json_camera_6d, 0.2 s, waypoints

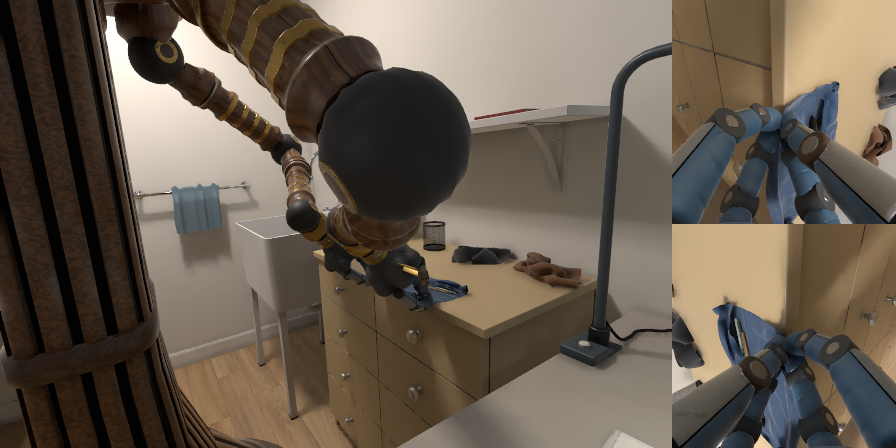R 203 172 789, 65 61 46, -76 47 45, 0, tips 0 -7 182, 14 2 181, 2 10 184, -12 1 182. L 103 148 963, 66 60 46, 5 -65 76, 0, tips 0 7 182, 15 -2 180, 4 -11 182, -10 -2 183. Base. Camera 494, -7 -98 -18
{"right": {"position": [0.203, 0.172, 0.789], "rotation": [-0.062, 0.640, -0.766, -0.757, 0.469, 0.454], "gripper": 0.000, "thumb": [0.000, -0.007, 0.182], "index": [0.014, 0.002, 0.181], "middle": [0.002, 0.010, 0.184], "ring": [-0.012, 0.001, 0.182]}, "left": {"position": [0.103, 0.148, 0.963], "rotation": [-0.753, 0.474, 0.456, 0.051, -0.649, 0.759], "gripper": 0.000, "thumb": [0.000, 0.007, 0.182], "index": [0.015, -0.002, 0.180], "middle": [0.004, -0.011, 0.182], "ring": [-0.010, -0.002, 0.183]}, "base": [0.000, 0.000, 0.000]}

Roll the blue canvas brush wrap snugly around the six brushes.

{"right": {"position": [0.205, 0.164, 0.788], "rotation": [-0.067, 0.639, -0.767, -0.762, 0.463, 0.452], "gripper": 0.000, "thumb": [0.000, 0.013, 0.172], "index": [-0.011, 0.000, 0.167], "middle": [0.000, -0.018, 0.168], "ring": [0.014, 0.000, 0.166]}, "left": {"position": [0.103, 0.142, 0.964], "rotation": [-0.760, 0.467, 0.451, 0.058, -0.643, 0.764], "gripper": 0.000, "thumb": [0.000, -0.013, 0.172], "index": [-0.008, 0.001, 0.167], "middle": [0.000, 0.014, 0.166], "ring": [0.017, 0.000, 0.168]}, "base": [0.000, 0.000, 0.000]}
